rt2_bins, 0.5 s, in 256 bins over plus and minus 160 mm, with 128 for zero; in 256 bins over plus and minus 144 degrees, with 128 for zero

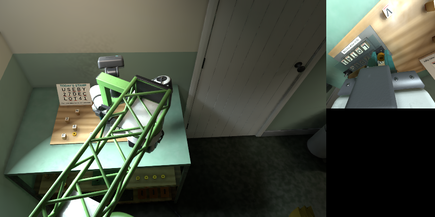R 517 366 106, 0 0 -100, -5 100 0, 23. Base. Camera -98 -224 1266, 57 21 -79, 41 -91 6

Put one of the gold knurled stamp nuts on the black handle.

0 128 128 124 128 128 128 255 128 128 128
